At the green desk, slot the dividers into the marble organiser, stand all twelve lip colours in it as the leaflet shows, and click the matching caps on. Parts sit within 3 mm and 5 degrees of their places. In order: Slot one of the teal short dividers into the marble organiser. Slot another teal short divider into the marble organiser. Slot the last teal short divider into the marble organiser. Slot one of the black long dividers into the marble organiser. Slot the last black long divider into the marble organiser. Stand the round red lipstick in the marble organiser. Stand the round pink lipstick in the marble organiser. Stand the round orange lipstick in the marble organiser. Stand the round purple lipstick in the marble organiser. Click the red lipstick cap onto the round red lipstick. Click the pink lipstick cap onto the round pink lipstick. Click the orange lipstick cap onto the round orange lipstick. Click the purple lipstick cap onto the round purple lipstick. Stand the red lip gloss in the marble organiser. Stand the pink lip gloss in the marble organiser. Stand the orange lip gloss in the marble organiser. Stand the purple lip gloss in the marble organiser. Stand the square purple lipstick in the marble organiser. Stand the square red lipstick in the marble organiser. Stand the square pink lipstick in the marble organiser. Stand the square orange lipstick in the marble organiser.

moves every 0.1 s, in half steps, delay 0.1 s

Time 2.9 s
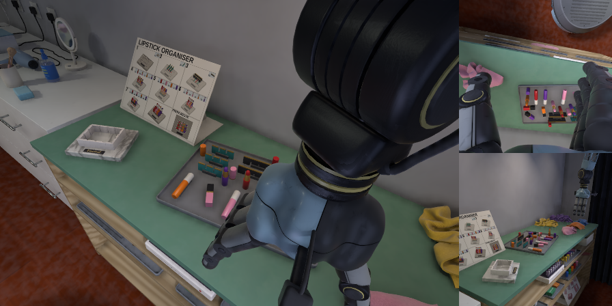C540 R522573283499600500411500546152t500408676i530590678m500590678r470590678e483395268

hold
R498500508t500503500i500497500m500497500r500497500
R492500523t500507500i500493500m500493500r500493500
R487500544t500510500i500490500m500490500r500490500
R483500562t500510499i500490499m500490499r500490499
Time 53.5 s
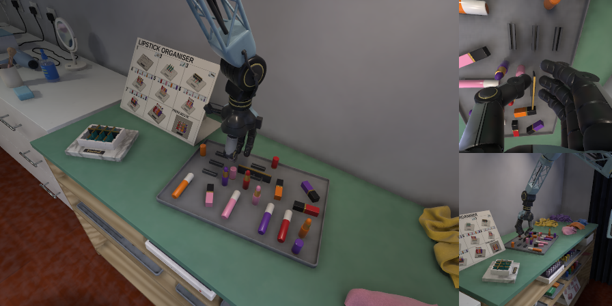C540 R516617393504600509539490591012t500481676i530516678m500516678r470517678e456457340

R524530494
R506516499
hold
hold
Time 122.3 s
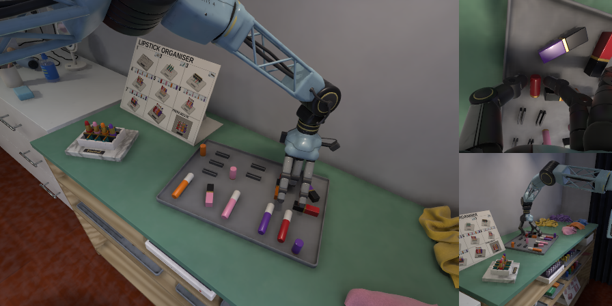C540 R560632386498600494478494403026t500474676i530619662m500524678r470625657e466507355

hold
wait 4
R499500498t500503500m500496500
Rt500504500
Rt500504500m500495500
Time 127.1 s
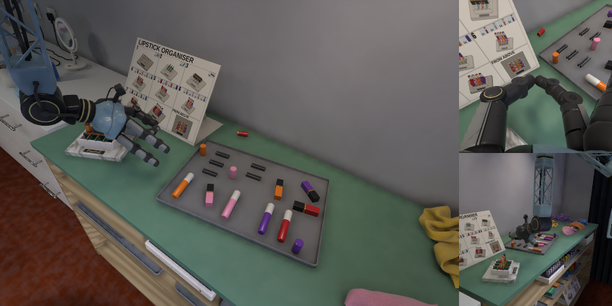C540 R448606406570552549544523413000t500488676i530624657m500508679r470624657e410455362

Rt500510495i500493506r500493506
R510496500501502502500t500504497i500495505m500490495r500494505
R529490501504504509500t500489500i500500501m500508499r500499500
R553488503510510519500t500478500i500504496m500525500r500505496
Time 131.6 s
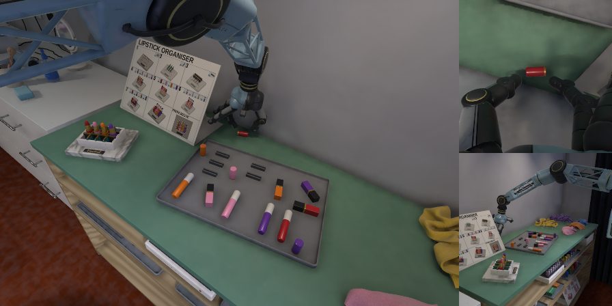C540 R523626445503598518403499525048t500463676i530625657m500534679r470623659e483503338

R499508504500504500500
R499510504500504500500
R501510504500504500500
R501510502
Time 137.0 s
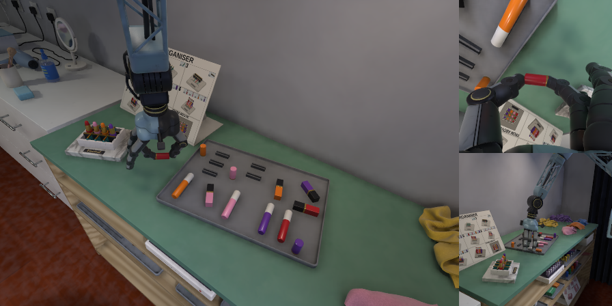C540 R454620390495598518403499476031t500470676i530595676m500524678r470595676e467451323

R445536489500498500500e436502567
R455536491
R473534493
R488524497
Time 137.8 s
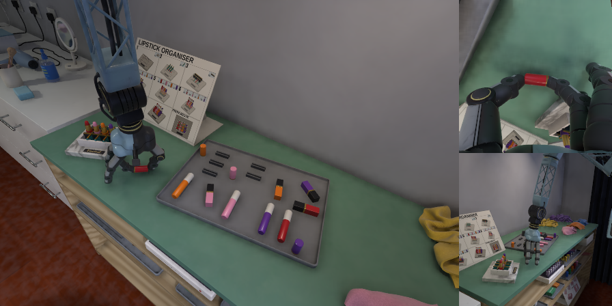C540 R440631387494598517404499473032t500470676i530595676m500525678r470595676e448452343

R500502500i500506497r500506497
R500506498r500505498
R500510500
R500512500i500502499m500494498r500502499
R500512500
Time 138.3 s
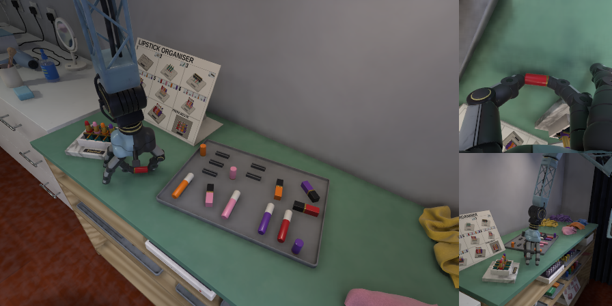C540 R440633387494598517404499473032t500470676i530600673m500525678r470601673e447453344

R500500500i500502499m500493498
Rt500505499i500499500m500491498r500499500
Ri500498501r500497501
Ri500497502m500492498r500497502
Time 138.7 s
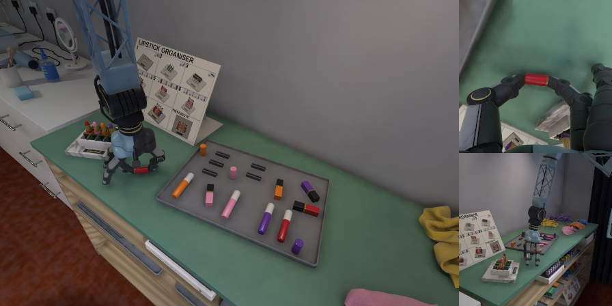C540 R440633387494598517404499473032t500470676i530602673m500525678r470601673e445453345

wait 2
Ri500498501m500493498r500498501
Rt500502499i500499500m500497499r500499500
Rt500499500i500501499m500500501r500501499
Rm500501500
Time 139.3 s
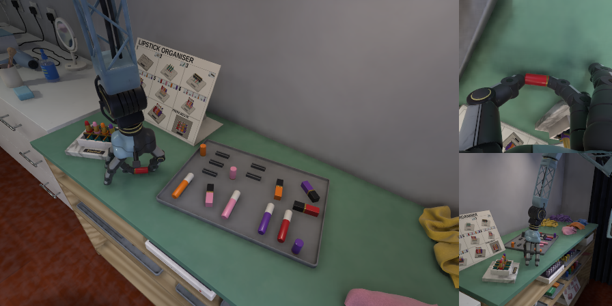C540 R440633387494598517404499473032t500470676i530598675m500525678r470598675e446453345

Rt500499500
Rt500499500m500501499
Rt500497500m500502500
Rt500493500i500505498m500507500r500505498
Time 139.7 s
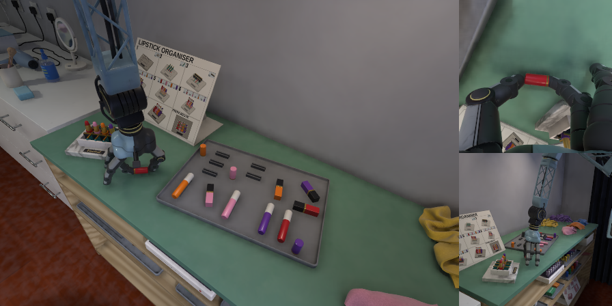C540 R440633387494598517404499473035t500469676i530599674m500527678r470599674e446453345

Rt500489500i500513493m500511500r500513492
Rt500487500i500516490m500510500r500518488
Rt500489500i500515489m500505500r500516489
Rt500496500i500512490r500511492
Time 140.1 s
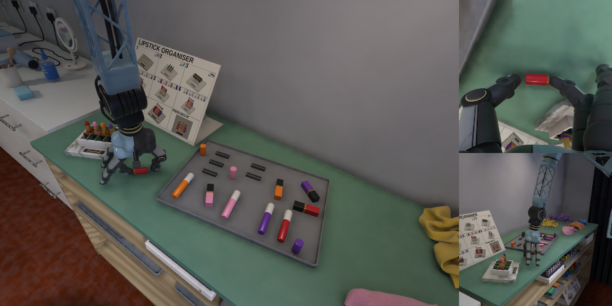C540 R440633387494598517404499473054t500460676i530611668m500537678r470611667e446453345

Rt500502500i500509493r500507494
R500490500t500505500r500505496
R500474500t500504500
R500466498
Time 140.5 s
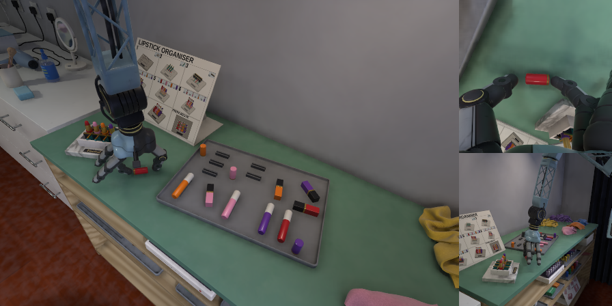C540 R440633387494598517404499473058t500457676i530624657m500538678r470623658e447453344

R500468498
R498480500i500500499
hold
Ri500501499
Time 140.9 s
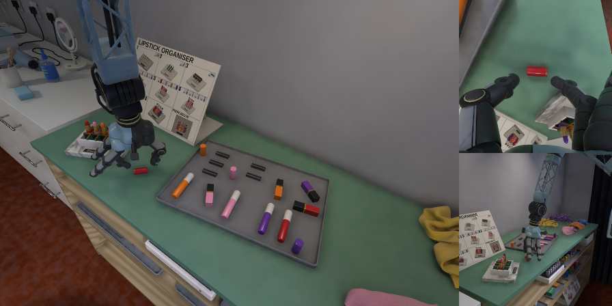C540 R440626387494598517404499473056t500459676i530624658m500538678r470625657e451449337

hold
R500500500500498500500t500501500m500499500
R500498500500494500500t500504500m500495500
R502498500499488498500t500508500m500492500
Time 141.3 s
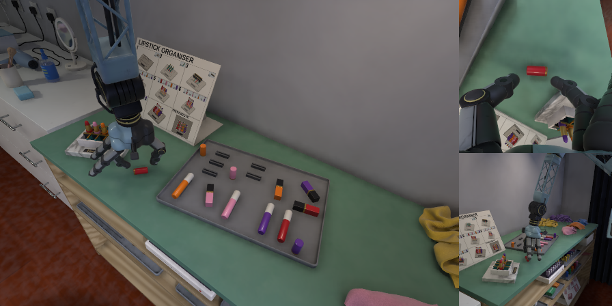C540 R440626387494598517404499472056t500459676i530625657m500538678r470625657e452449337

R502498500497476495500t500511500m500490500
R502496500498462493500t500512500m500495500
R504498499496452491500t500505500m500494500
R504500501496446491500m500499500
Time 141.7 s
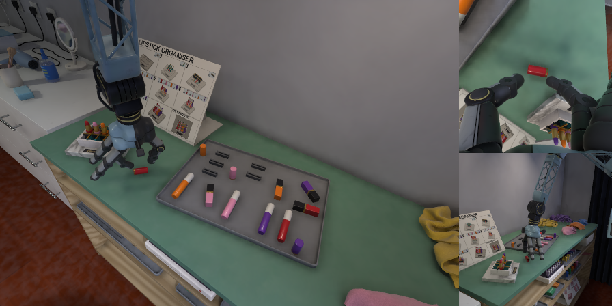C540 R440625387495599515411502455037t500469676i530625657m500529678r470625657e458451333

R503500503496444493500t500503499i500498501m500493498r500499501
R503500503496446493500t500503500i500499500m500498500r500500499
R504500501496446493500t500503499i500500501m500496499r500499500
R502502500494444492500t500500501i500502499m500501501r500501499
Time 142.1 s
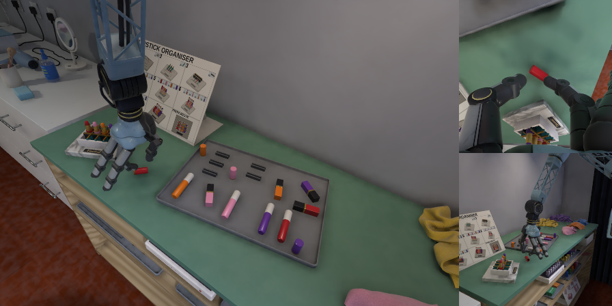C540 R441625387496599509437505422028t500473676i530623658m500524677r470624658e467456328

R504502501493444494500t500499500r500505496
R504502501495444497500t500500501m500501500r500505496
R504504501495444497500t500501500
R502504500495444497500
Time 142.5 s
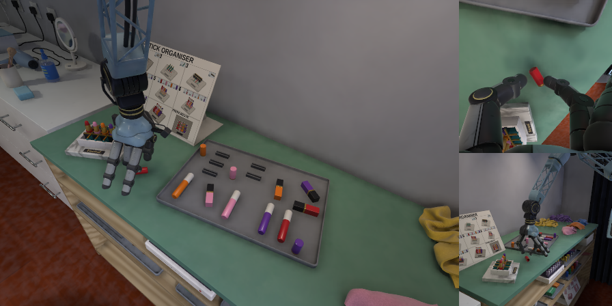C540 R442626387497600504476503403029t500473676i530625657m500525678r470624657e473461326

R500504502495448497500
R502504500495454497500
R502504500496464499500
R500502500496476499500
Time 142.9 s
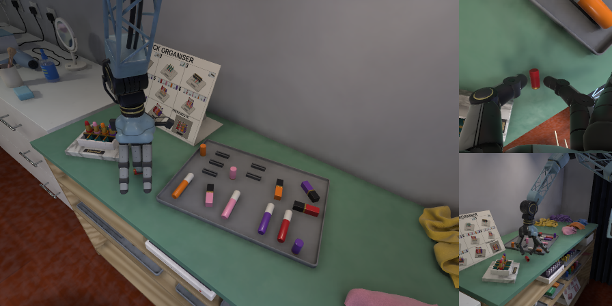C540 R442627387500600499516499401028t500473676i530625657m500524678r470623658e476466326

R500500500498488500500
hold
hold
hold
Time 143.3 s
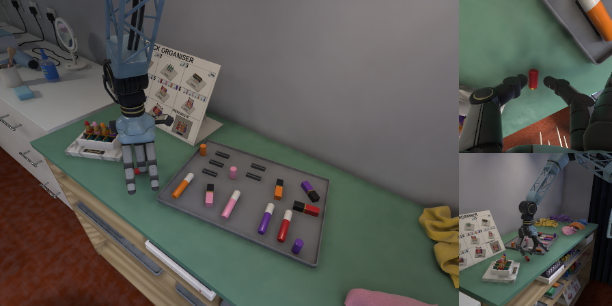C540 R442627387500600497527497404028t500474676i530625657m500525678r470623658e477467326

R500504500
R498508501
R495510503500502500500
R498510501
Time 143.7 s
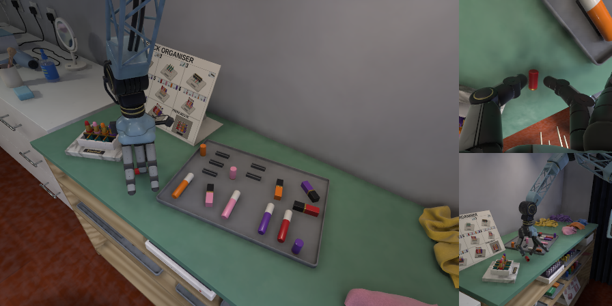C540 R442628387500600497527498404028t500474676i530625657m500525678r470623658e477468326

R498510500
R500512500
R500512500500500498500
R500510500
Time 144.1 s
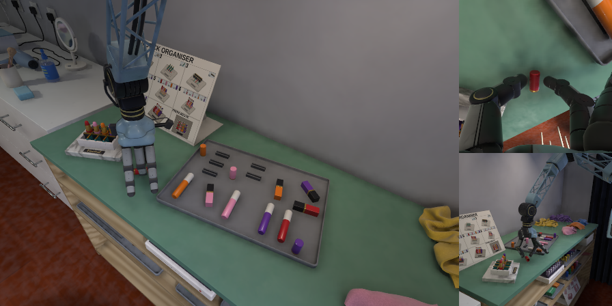C540 R442630388500600497526498404028t500474676i530625657m500525678r470623658e477470328

R498510500
R500510500
R500510500
R500510500
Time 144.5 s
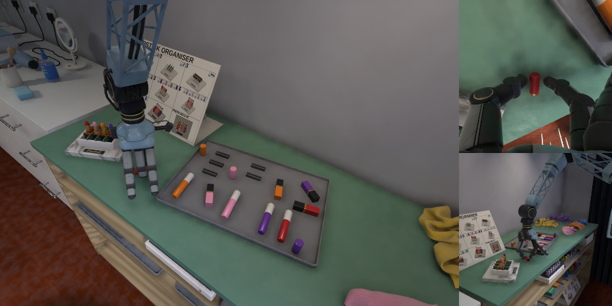C540 R442633388501600497526497404028t500474676i530625657m500525678r470623658e477471330

R500500500
hold
hold
hold
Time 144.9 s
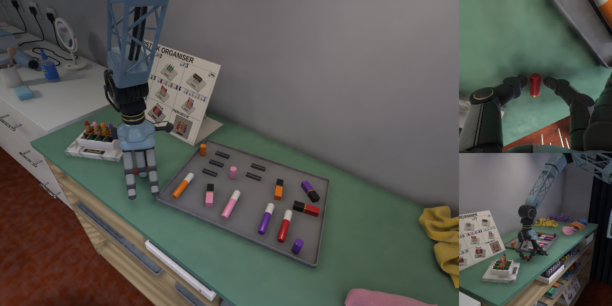C540 R442633388501600498526498404027t500474676i530625657m500525678r470623658e477471330

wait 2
Rm500501500
Rt500504500m500497500
Rt500505500m500496500
Rt500505500
Rt500505500m500496500
Rt500505500m500496500
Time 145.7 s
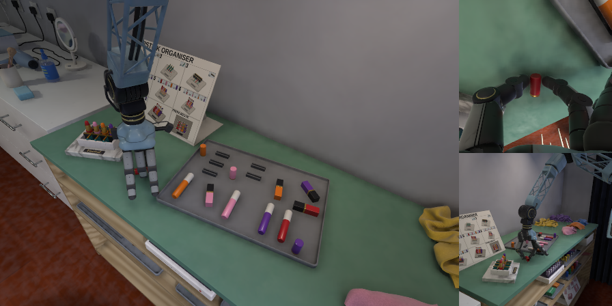C540 R442633388501600498526497404020t500478676i530625657m500521678r470623658e477471330

Rt500505500m500496500
Rt500503499i500499501m500496499r500501499
Rt500506497i500496503m500489496r500498502
Rt500510495i500492507m500482492r500493505
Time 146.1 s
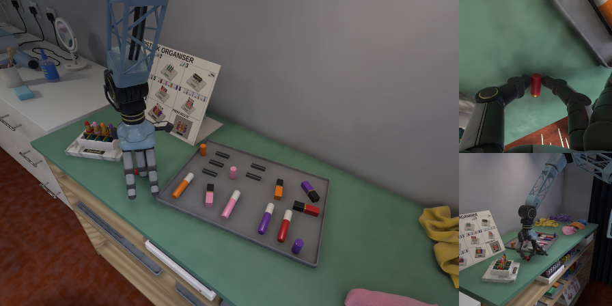C540 R442633388501600498526498404016t500481676i530624657m500520678r470623659e477471330

Ri500492506m500483493r500491507
R496488501500502498500t500511496i500492506m500482493r500491507
R491472502502502492500i500492506r500495503
R477458511504500483500i500492505r500498501e452454521
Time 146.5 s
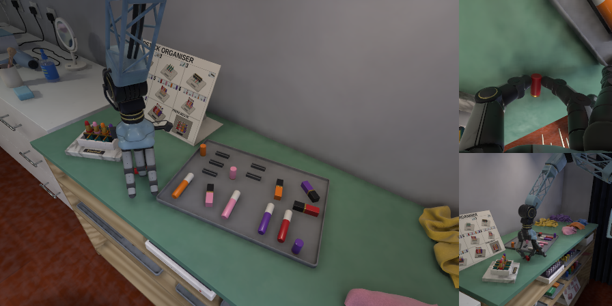C540 R441632388502600498525497403014t500482675i530614665m500519677r470610669e476470330

R460454521507500471500i500492505e423448545
R448456526509500465500i500492505e400448562
R446462526509500463500t500510496i500492505r500504497e391460568
R447468524510500461500i500492504e393476566
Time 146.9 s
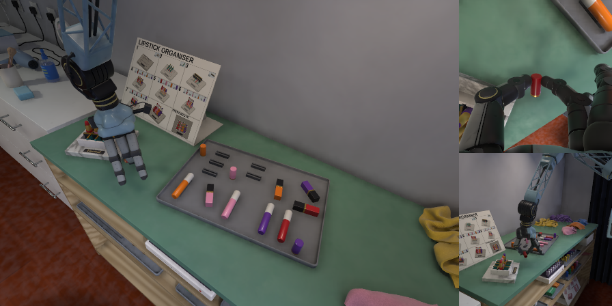C540 R433622392523597503525498403014t500482675i530605672m500519677r470603673e461460338

R449472523510500461500
R449476524510500461500
R449478524510500459500i500496501
R449478524510498457500
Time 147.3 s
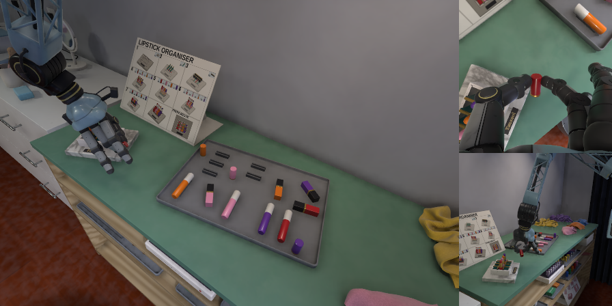C540 R423616398549587510524498403014t500482675i530598675m500519677r470602674e439456352

R448478526512498458500
R449480524512500458500
R447482524510500457500
R446482526511500453500
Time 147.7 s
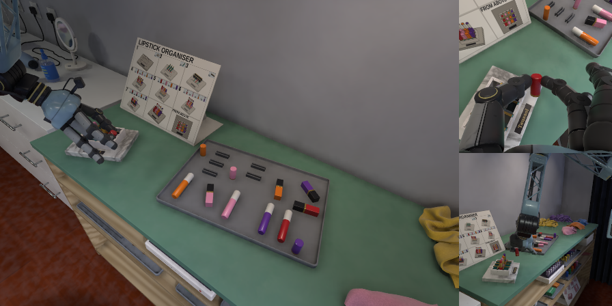C540 R413611403572567517525499403014t500482675i530594676m500519677r470602674e415462365

R444482525513500454500
R439482528514500452500
R435480531514500450500
R428482534514500450500
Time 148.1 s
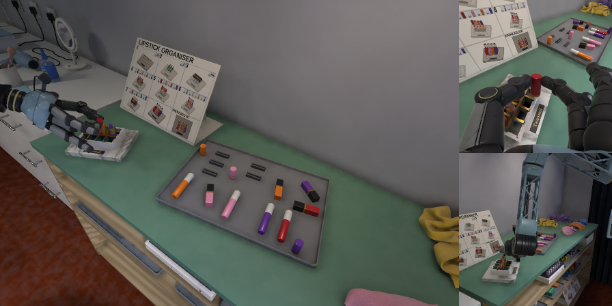C540 R401606410590538523525499403014t500482675i530594676m500519677r470602674e390474374

R425484537514500452500e384594521
R434490535510498457500e394586511
R453504525507498471500e403564499
R472510514506500483500e426538492
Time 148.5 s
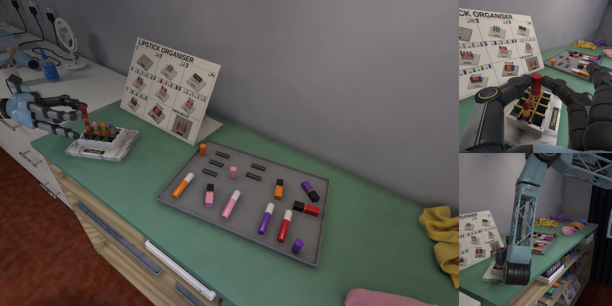C540 R386602418597506525525500403014t500482675i530594676m500519677r470602674e365491379

R489506503
R498502500500498498500
hold
hold
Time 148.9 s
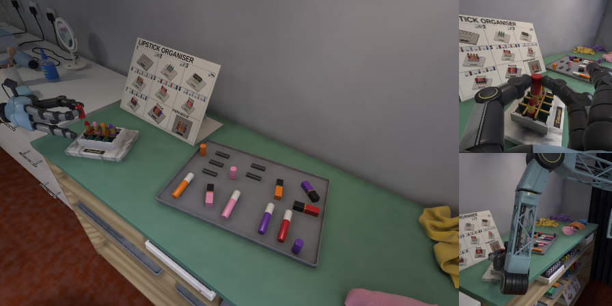C540 R384603419597501526526500403014t500482675i530594676m500519677r470602674e356496378

R502508507500500498500t500513495i500502500m500478491e490508500
R505514514t500520491i500503499m500467484r500507495e480518499
R502520511t500524489i500501500m500462480r500507496e476516496
R499522504500500500500e474518496
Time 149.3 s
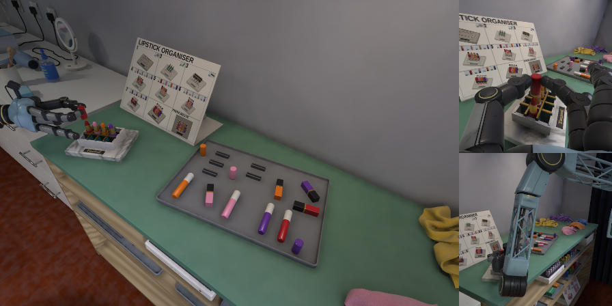C540 R384606421597499525525500403013t500482675i530597675m500518677r470602674e353498378

R500522500i500498501r500505497e474518496
R500524500m500463480e472520495
R500530500e469518492
R500530500e474526496
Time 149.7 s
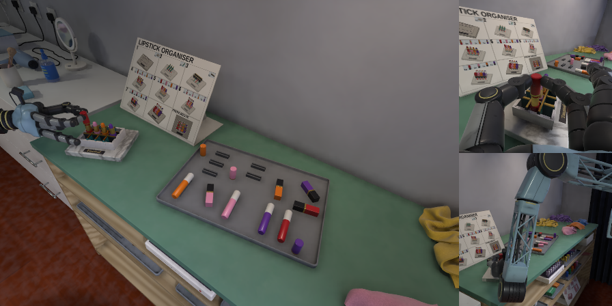C540 R384611421597499525525500403012t500482675i530595676m500518677r470607671e348502377

R500528500
R502526500
R500520498
R500514498
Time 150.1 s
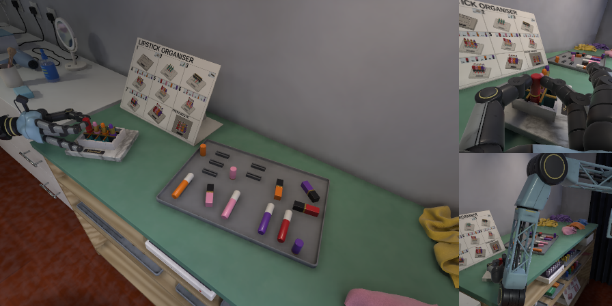C540 R384617421597499525525500403012t500482675i530595676m500518677r470608670e344508376

R500516500
R500518500
hold
Rt500524488
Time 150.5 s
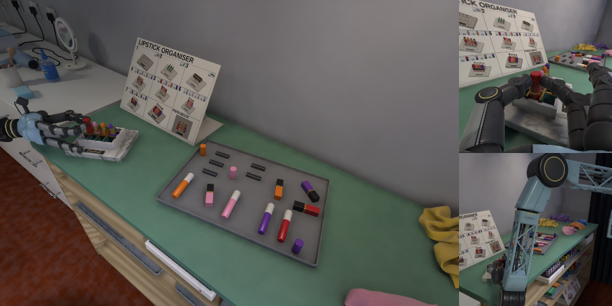C540 R384618421597498525525501403011t500483675i530595676m500517677r470608670e344510376

R502504500
R502498500
R502498499
hold
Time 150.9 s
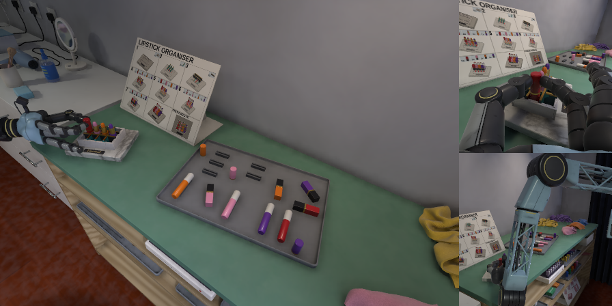C540 R384618421597499525525500403011t500483675i530595676m500517677r470608670e344509376

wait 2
Rt500513495m500481492
Rt500499500m500499500
Rm500501500
hold
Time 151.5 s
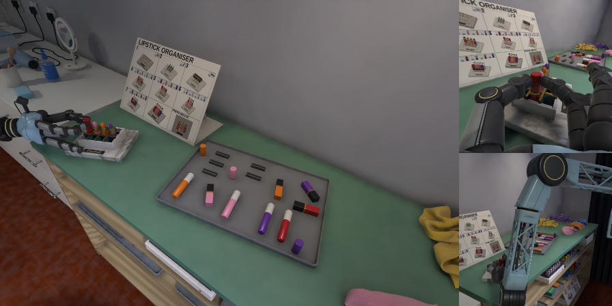C540 R384618421597499525525500403013t500482675i530595676m500518677r470608670e344509376

Rt500500499
Rt500499500m500500499
Rt500496500m500503500
Rt500495500m500504500
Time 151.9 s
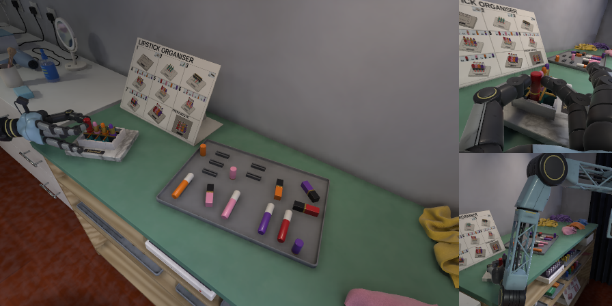C540 R384618421597499525525500403016t500480675i530595676m500519677r470608670e344509376

Ri500502499r500501499
Rt500497500i500515492r500508494
R500490500i500517491r500511492
R500472500t500498501i500516490m500501501r500510492
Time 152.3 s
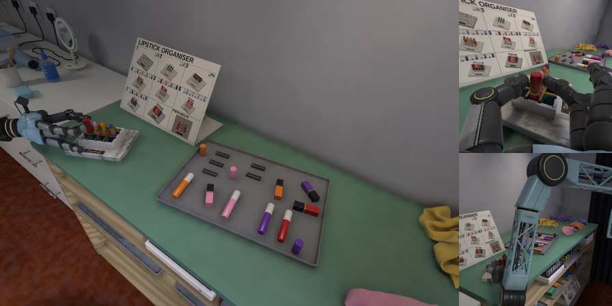C540 R384618421597499525525500403024t500476675i530599674m500523677r470607671e344509376

R516458496499500504500i500515489r500506495
R542452490498500510500i500513490r500507494
R568460482496502517500r500508493
R588474476492502525500r500507494
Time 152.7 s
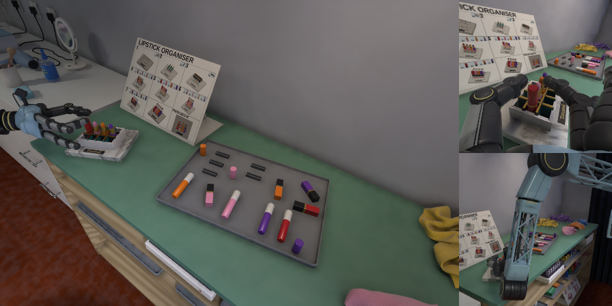C540 R388610420597503526526500403027t500474676i530620661m500524678r470618663e348498376

R599488475491502529500i500501499
R599494473492502531500i500501499
R595498474492502531500
R593498475490502533500
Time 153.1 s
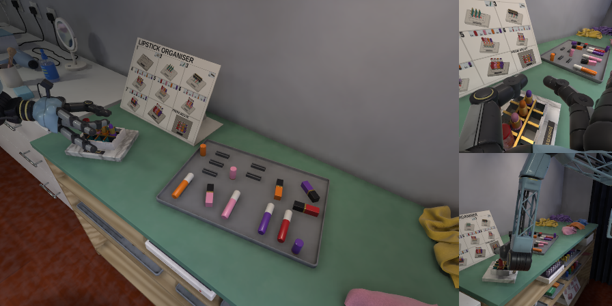C540 R409607414594523524525500403027t500474676i530624658m500524678r470624657e367480375

R592500477489502534500
R592500477489502534500
R588502476489500534500
R586502478491500535500
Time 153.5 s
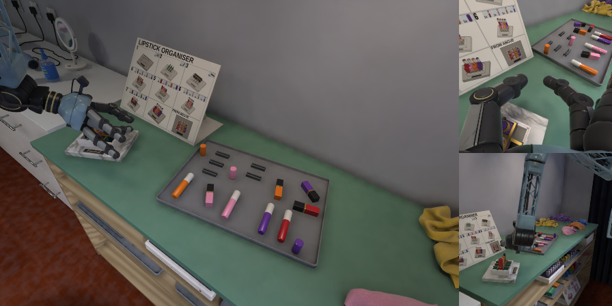C540 R428608409586547521524499403027t500474676i530625657m500524678r470624657e389464370

R586502478491502537500
R586502478489502536500
R585502480489500534500
R587504480489500534500
